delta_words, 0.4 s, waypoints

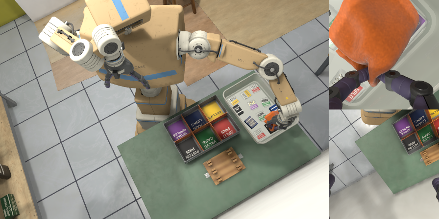R -243 822 431, -1 100 -9, 99 0 -10, 126, tips 0 -74 146, 0 74 147. L 402 1396 427, 0 100 -1, 95 0 -30, 1, tips 0 -3 144, 0 -21 145. Base. Camera 1440, -12 92 37, 99 13 0

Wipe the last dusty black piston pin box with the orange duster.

R away 1 tipaway 0 L left 19 down 1 away 31 tipaway 0 close 1t500474480i500542476 B500501500
